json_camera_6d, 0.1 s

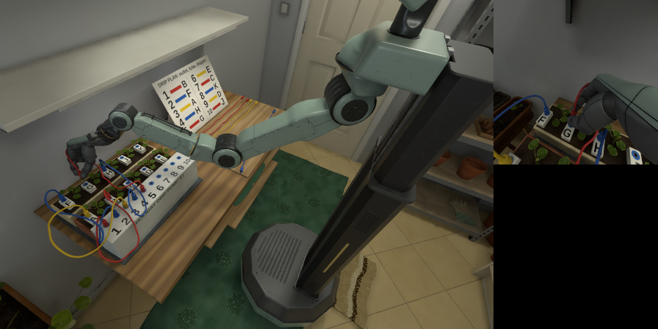R -562 26 809, -28 92 29, -92 -34 18, 0, tips 20 43 148, 22 70 150, 8 54 76, -14 51 68. Base. Camera 1613, 9 -69 -72
{"arm": {"position": [-0.562, 0.026, 0.809], "rotation": [-0.265, 0.214, -0.940, -0.923, -0.339, 0.183], "gripper": 0.000, "thumb": [0.020, 0.043, 0.148], "index": [0.022, 0.070, 0.150], "middle": [0.008, 0.054, 0.076], "ring": [-0.014, 0.051, 0.068]}, "base": [0.000, 0.000, 0.000]}

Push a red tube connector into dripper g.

{"arm": {"position": [-0.566, 0.039, 0.818], "rotation": [-0.241, 0.221, -0.945, -0.933, -0.322, 0.163], "gripper": 0.000, "thumb": [0.021, 0.056, 0.144], "index": [0.024, 0.055, 0.145], "middle": [0.008, 0.054, 0.076], "ring": [-0.014, 0.051, 0.068]}, "base": [0.000, 0.000, 0.000]}
